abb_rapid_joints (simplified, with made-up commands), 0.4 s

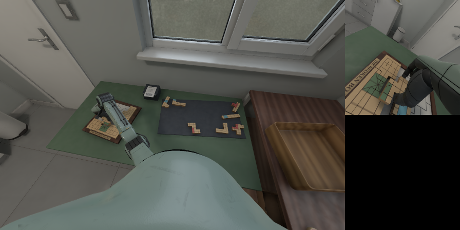R joints -47 37 71 17 -75 -28, 508 571 64, 0 0 -100, 25 97 0, 33, tips 20 21 149, 20 90 150, 8 54 76, -13 52 67. Torso joints 544. Base. Camera 102 10 781, 57 7 -82, 13 -99 0
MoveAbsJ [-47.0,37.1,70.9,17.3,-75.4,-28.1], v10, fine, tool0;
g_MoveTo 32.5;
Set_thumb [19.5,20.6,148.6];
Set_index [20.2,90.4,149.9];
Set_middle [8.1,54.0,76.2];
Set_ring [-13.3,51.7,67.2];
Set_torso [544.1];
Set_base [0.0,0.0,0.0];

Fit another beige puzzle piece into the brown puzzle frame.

MoveAbsJ [-48.0,39.7,65.1,18.4,-72.1,-30.1], v60, fine, tool0;
g_MoveTo 17.3;
Set_thumb [21.5,43.2,144.6];
Set_index [22.7,68.7,145.8];
Set_middle [8.1,53.2,76.7];
Set_ring [-13.3,51.8,67.1];
